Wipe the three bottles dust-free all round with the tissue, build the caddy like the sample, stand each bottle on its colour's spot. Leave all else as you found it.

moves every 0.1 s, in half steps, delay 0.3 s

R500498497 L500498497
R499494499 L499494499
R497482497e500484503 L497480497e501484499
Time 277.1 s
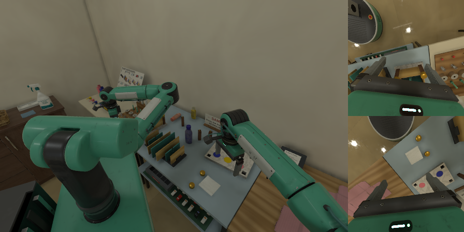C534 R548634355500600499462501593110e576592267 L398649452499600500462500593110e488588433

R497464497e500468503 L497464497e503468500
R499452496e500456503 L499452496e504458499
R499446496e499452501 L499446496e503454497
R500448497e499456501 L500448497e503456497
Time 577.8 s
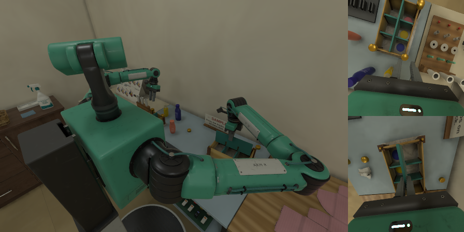C534 R571653411501600498562501579005e592605321 L446648522481595475420500560024e374589492

hold
hold
hold
R499524499
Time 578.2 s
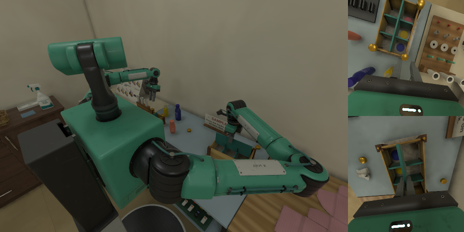C534 R571656411501600498562501579005e592606320 L446648522481595475420500560024e374589492

R500548497
R500544497
R500526497
R500512497
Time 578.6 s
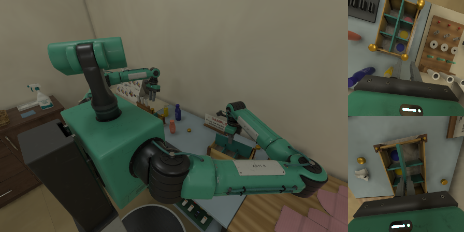C534 R571660411501600498562501579005e592607320 L446648522481595475420500560024e374589492

hold
hold
hold
R499510499
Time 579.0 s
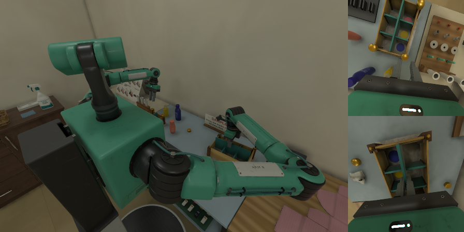C534 R571666411501600498562500579005e591610320 L446648522481595475420500560024e374589492

R500520497
R500526497
R500524497
R499514496
R499504496
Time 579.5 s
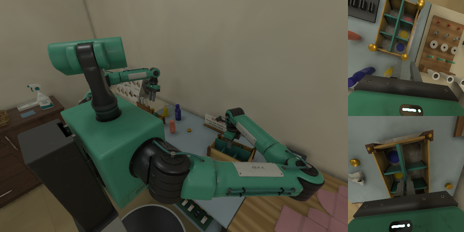C534 R571668411501600498562501579005e591611320 L446648522481595475420500560024e374589492

hold
hold
R500504497500500500519
hold
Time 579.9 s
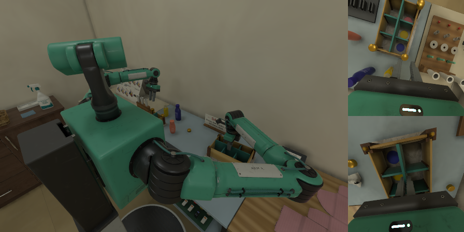C534 R571671411502600499562500579005e591612320 L446648522481595475420500560024e374589492

hold
hold
R501478499500498500500
R507446499500494500500
R528440506501480499519
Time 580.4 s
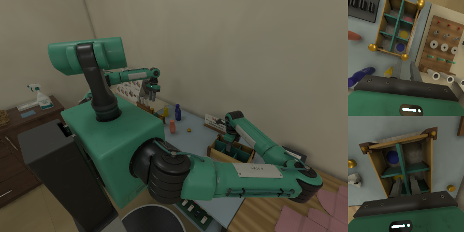C534 R571672411501600499562500579024e591613320 L446648522481595475420500560024e374589492

R562462518503458494500
R586484525503444494500
R597494528502436493500
R600498528502432490500
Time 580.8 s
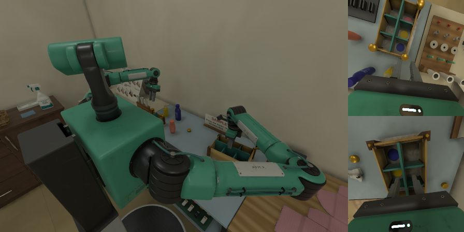C534 R574663412502600499556500583043e592609320 L446648522481595475420500560024e374589492

R600498528502432490500
R600498528502434490500
R600498528500434489500
R592504525499438487500
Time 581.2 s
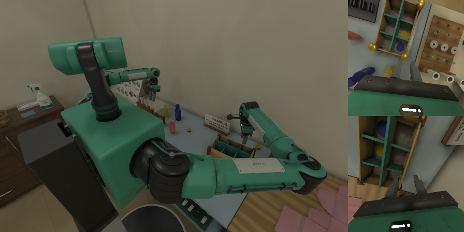C534 R594662418506600502512497599043e592605323 L446648522481595475420500560024e374589492

R576518521500448489500
R554538515500464492500
R528560506500480494500
R510566502500492497500
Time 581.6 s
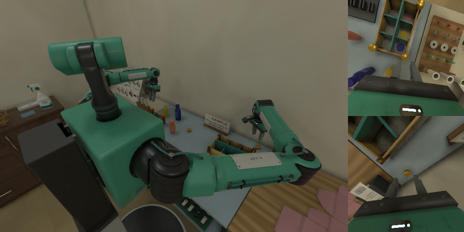C534 R616662425511599507463498593043e591603329 L446648522481595475420500560024e374589492

R503558500
R499540499
R499520499
R499506496
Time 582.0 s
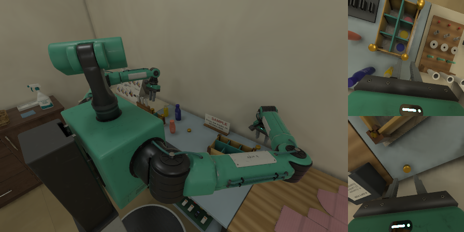C534 R624674427513599508447500585043e590608333 L446648522481595475420500560024e374589492

hold
R500498497
hold
hold
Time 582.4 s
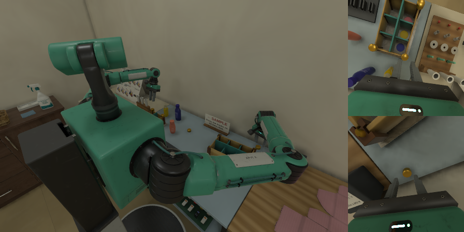C534 R623680428513599509447500585043e589610334 L446648522481595475420500560024e374589492

R496522501
R496544504
R497540503
R497522500
R499510499
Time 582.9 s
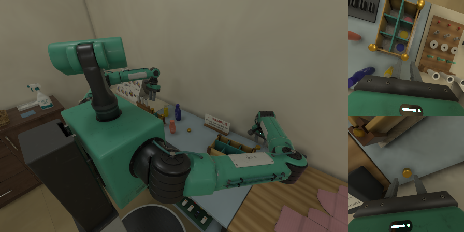C534 R623681428513599509447500585043e589611334 L446648522481595475420500560024e374589492

hold
R499500496
R499498496500500500460
R500498497499500501460
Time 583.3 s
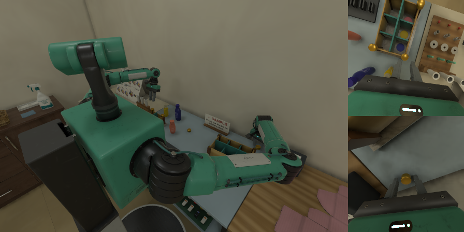C534 R623688429513599509447500585043e587614336 L446648522481595475420500560024e374589492

R500498497500500500471
R499498499
hold
hold
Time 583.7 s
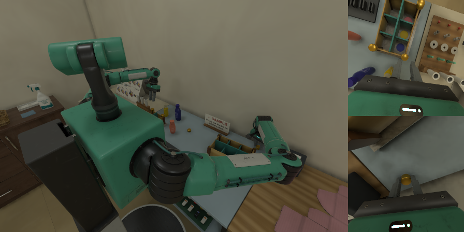C534 R623688428513599508447500585029e587614336 L446648522481595475420500560024e374589492

hold
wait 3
R494460491
R486422483
R471414464
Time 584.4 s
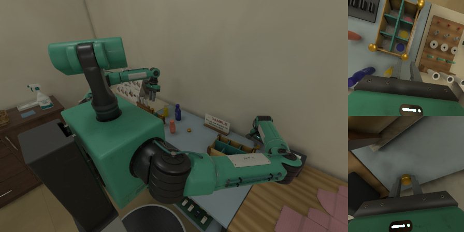C534 R623688428513599508447500585029e587614336 L446648522481595475420500560024e374589492

R454426444
R446432436
R446434436
R449438438
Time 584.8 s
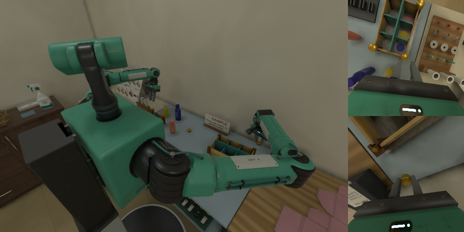C534 R618674423514599509447500585029e590609329 L446648522481595475420500560024e374589492

R454448447
R467472463
R482494479
R493508490
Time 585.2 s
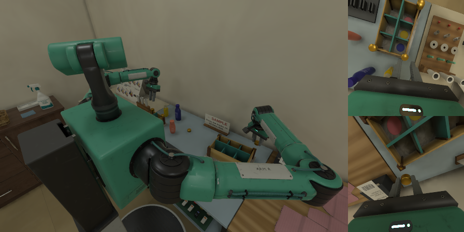C534 R607660410514599509447500585029e593603312 L446648522481595475420500560024e374589492

R499512496
hold
R499502499
hold
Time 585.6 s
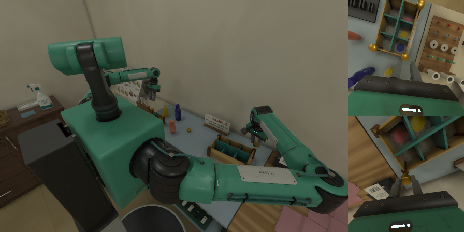C534 R604659406513599508447500585029e593601307 L446648522481595475420500560024e374589492

hold
hold
R500510497499498501500
R500522497497498500500
R500528497
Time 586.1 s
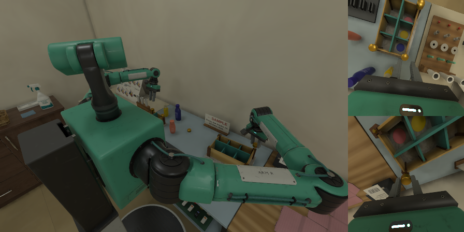C534 R604660406513599508447500585029e593602307 L446648522481595475420500560024e374589492

R500526497
R499516499
R499504499
hold
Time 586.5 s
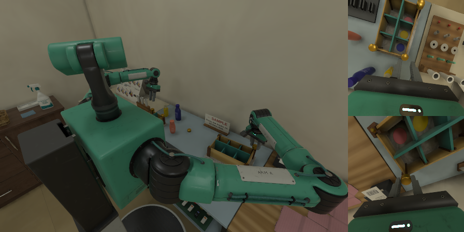C534 R604664406513599507446501584029e593603308 L446648522481595475420500560024e374589492

hold
R500502497500500500513
hold
hold
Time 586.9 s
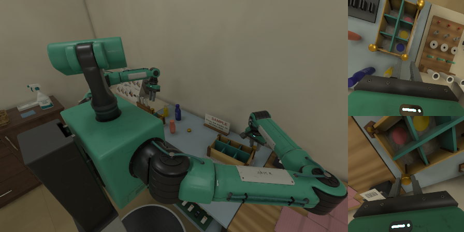C534 R604666406513599508446501584029e593604308 L446648522481595475420500560024e374589492

hold
R499494499500500503500
R499478499491500514500
R500462500483500525500
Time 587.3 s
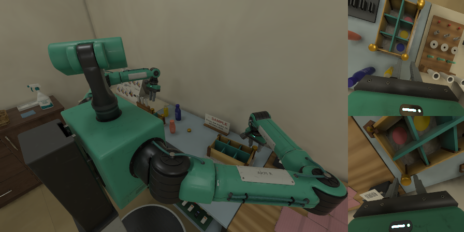C534 R604667406513599507446501584042e593604308 L446648522481595475420500560024e374589492

R500470500488500520500e502484534
R499490499496500507465
hold
hold
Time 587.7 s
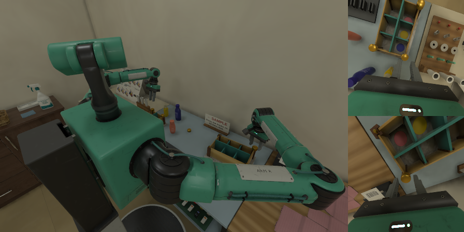C534 R604662406503600501446501584042e593603312 L446648522481595475420500560024e374589492

hold
R500502497
R500514497
R500526497
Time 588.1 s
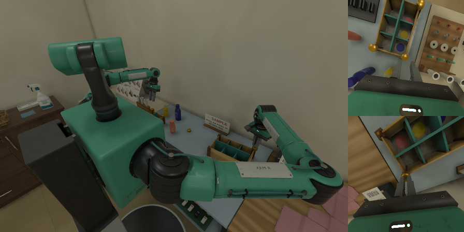C534 R604661406500600499446501584003e593601313 L446648522481595475420500560024e374589492

R499534499
R499540496
R500542494
R501540496
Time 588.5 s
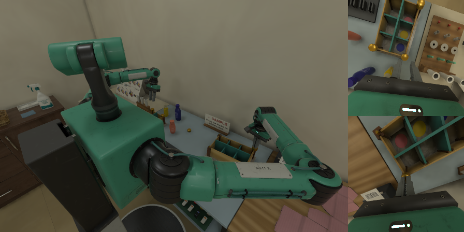C534 R604663406500600499446501584003e593602313 L446648522481595475420500560024e374589492

hold
hold
R500516494
R497492494499502501500
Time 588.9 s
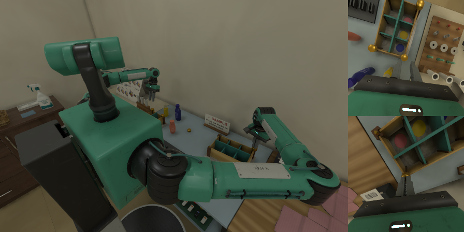C534 R604664406501600500446501584003e593603313 L445648522481595475420500560024e374589492

R483470491501508501500
R461454485503516500540
R431470475501530499540
R410498470500542500540
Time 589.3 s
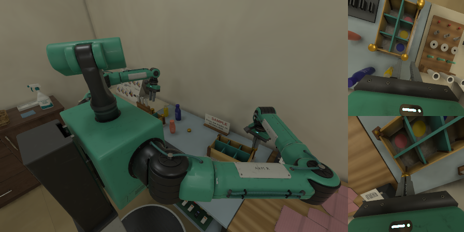C534 R604663406500600498447501585003e593603313 L446648522481595475420500560024e374589492

R403516469499546501519
R401518470499546501500
R403516469501546501500
R400516466501546501500e497510491
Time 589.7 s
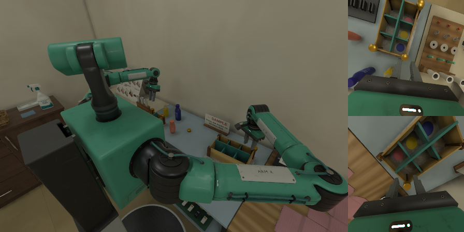C534 R591658401501600500466501594047e593602308 L445647522481595475420500560024e373589492

R400516466500546500500
R402516467500546500500
R401516470500546503500
R401516470500548503500
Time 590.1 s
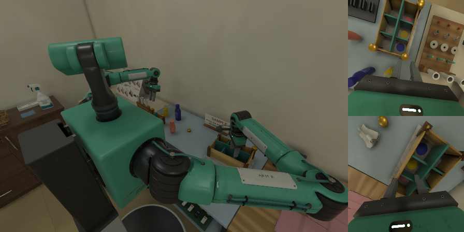C534 R569662395500600500501500600048e593604304 L446648522481595475420500560024e374589492

R402516467499548501500
R406518469500546500500
R423532475501536501500
R447546482501524501500
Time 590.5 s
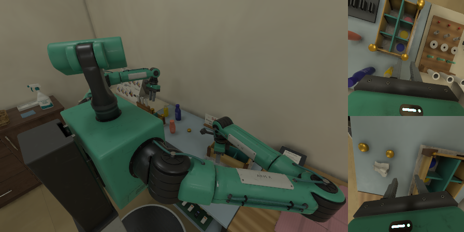C534 R547666388500600500535500593048e592609306 L446648522481595475420500560024e374588492

R473550490500514500500
R492546494e494518503
R500530497
R500514497
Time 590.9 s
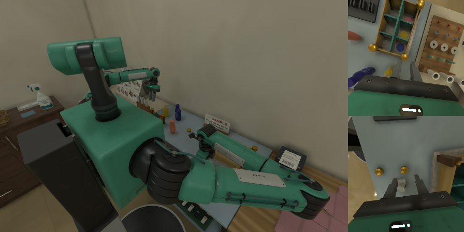C534 R530673383500600500559500580048e590617311 L446648522481595475420500560024e374588492

hold
hold
hold
hold
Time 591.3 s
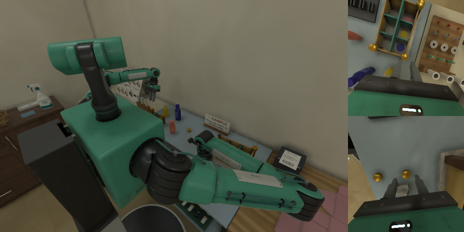C534 R529680382500600500561500579048e589620311 L446648522481595475420500560024e374588492

hold
R501498499
hold
R501500499
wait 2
R499524499
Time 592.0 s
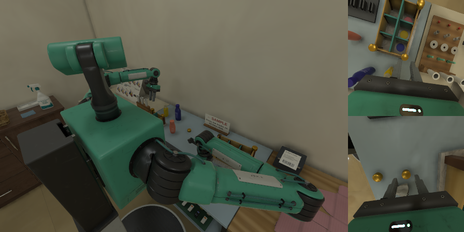C534 R529680382500600500561500579048e589620311 L446648522481595475420500560024e374588492

R499548499
R500542500
R499526499501500501500
R500512497
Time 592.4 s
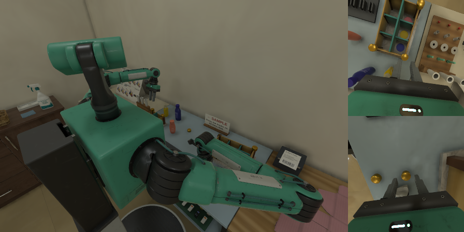C534 R529684383500600500561500579048e589621311 L446648522481595475420500560024e374588492

R500506497
hold
hold
R500498497500500500460
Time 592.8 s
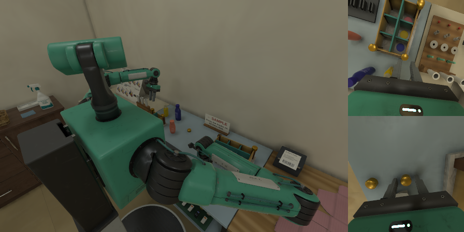C534 R529689383499600500561500579048e588624310 L446648522481595475420500560024e374588492

R500498497500500500460
R500498497500500500460
R499498499500500500490
R500498500500500500490
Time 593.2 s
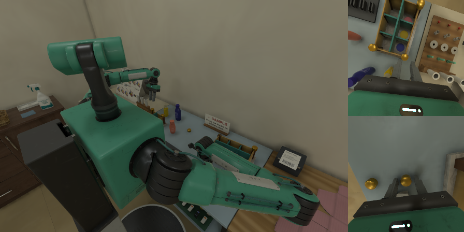C534 R529689383499600500561500579033e588625310 L446648522481595475420500560024e374588492

R501500499500500500490
R500500497
hold
hold
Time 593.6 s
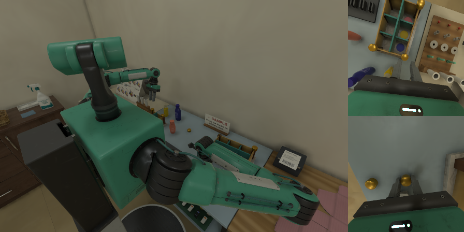C534 R529689383499600500561501579029e588624310 L446648522481595475420500560024e374588492

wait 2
R509462497
R521430496
R550432494
R578448494
R593456493
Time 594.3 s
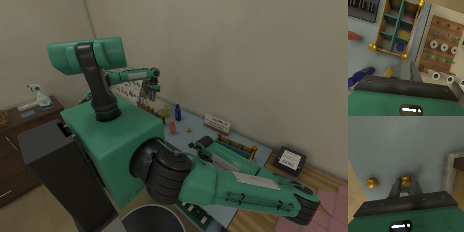C534 R530686383499600500561500579029e588623310 L446648522481595475420500560024e374589492

R598458492
R596458493501500499500
R596458493
R596460493
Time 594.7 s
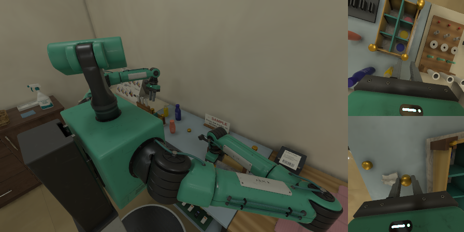C534 R545674382499600500561501579029e591613300 L446648522481595475420500560024e374588492

R593460493
R586462494e500474483
R574468493e500480492
R550484494e500490494
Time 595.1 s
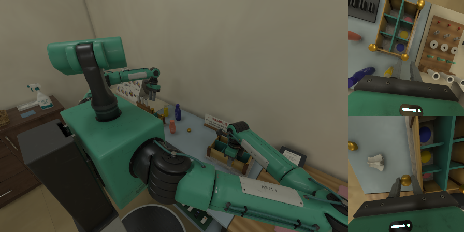C534 R567665381499600500561500579029e590606290 L446648522481595475420500560024e374588492

R525502498
R510510499
R501512499
R499508499
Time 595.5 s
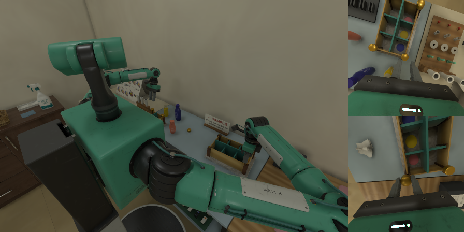C534 R583659380499600500561501579029e590601286 L446648522481595475420500560024e374589492

hold
hold
hold
hold
